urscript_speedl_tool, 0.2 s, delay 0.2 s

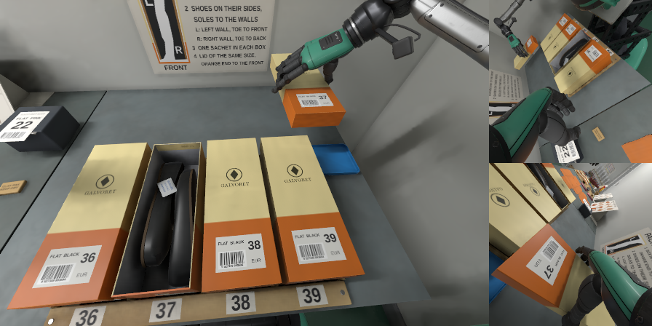R 163 265 440, -2 97 23, -100 0 -7, 96, tips -2 -12 119, 24 131 109, 3 113 120, -15 112 117, -29 118 91. L -487 146 156, -29 95 10, -95 -27 -16, 30, tips 15 -24 124, 21 -69 125, 4 -69 125, -12 -70 121, -28 -72 109. Base. Head -5 41. Camera 408, 1 80 60, 100 -2 0

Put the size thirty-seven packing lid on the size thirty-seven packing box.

speedl(in_tool([0.178, 0.234, -0.074, -0.08, -0.02, 0.00]), a=5) # right
rq_move(0) # right
set_thumb([0.000, 0.000, 0.000]) # right
set_index([0.000, 0.000, 0.000]) # right
set_middle([0.000, 0.000, 0.000]) # right
set_ring([0.000, 0.000, 0.000]) # right
set_little([0.000, 0.000, 0.000]) # right
speedl(in_tool([0.000, 0.000, 0.000, 0.00, 0.00, 0.00]), a=5) # left
rq_move(174) # left
set_thumb([0.000, 0.000, 0.000]) # left
set_index([0.000, 0.000, 0.000]) # left
set_middle([0.000, 0.000, 0.000]) # left
set_ring([0.000, 0.000, 0.000]) # left
set_little([0.000, 0.000, 0.000]) # left
set_base([0.000, 0.000, 0.00])
set_head([0.00, 0.00])
